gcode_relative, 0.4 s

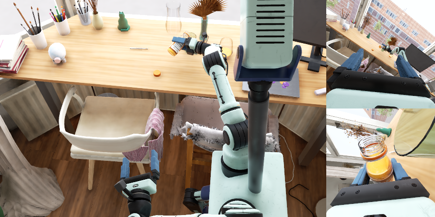R 257 -781 122, 94 -32 -13, -23 -30 -93, 60. L 271 66 389, 18 -98 -7, -91 -19 38, 94. Camera 89 533 1341, 12 -58 -81, -99 -15 -4

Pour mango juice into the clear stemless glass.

T1 G91 G1 X1.2 Y-0.4 Z0.0 A-0.1 B0.1 C0.1 S49.7
